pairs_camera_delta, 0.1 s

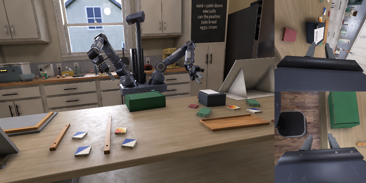R -176 -93 1078, 59 79 18, 21 7 -98, 50. L 460 -84 1069, 11 61 -78, -2 -79 -62, 32. Base. Camera 1142, -6 -97 -22

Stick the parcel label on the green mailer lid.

R: position x=+0 y=+0 z=+0 | L: position x=+3 y=+33 z=-9 rotation rx=-0.2 ry=+0.0 rz=+0.1 | base forward=+0 left=+0 turn_left=+0.0
